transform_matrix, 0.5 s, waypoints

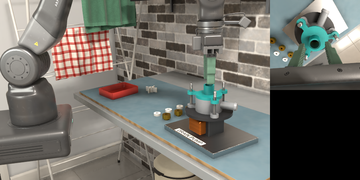R 572 -190 188, 0 0 -100, -23 -97 0, 44. Camera 257 -953 408, 13 95 -29, 99 -16 -6
matrix: 0.973 -0.232 -0.002 0.572 -0.232 -0.973 0.002 -0.190 -0.002 -0.002 -1.000 0.188; gripper: 0.044

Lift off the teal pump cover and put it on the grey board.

matrix: 0.973 -0.232 -0.001 0.572 -0.232 -0.973 0.002 -0.189 -0.002 -0.001 -1.000 0.156
